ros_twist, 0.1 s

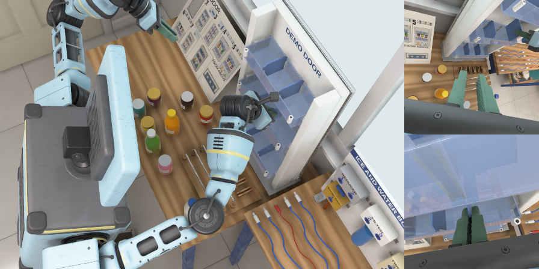R 637 136 434, 67 20 -72, 29 -96 1, 3. L 367 404 527, 64 -33 -69, -8 -92 37, 18. Base. Camera 253 -499 1712, 11 42 -90, 98 -18 4

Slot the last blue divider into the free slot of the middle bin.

right_twist: {linear: {x: 0.037, y: 0.009, z: -0.023}, angular: {x: 0.00, y: 0.00, z: 0.00}}
right_gripper: {position: 0.000}
left_twist: {linear: {x: 0.000, y: 0.000, z: 0.000}, angular: {x: 0.00, y: 0.00, z: 0.00}}
left_gripper: {position: 0.018}
cmd_vel: {linear: {x: 0.000, y: 0.000}, angular: {z: 0.00}}
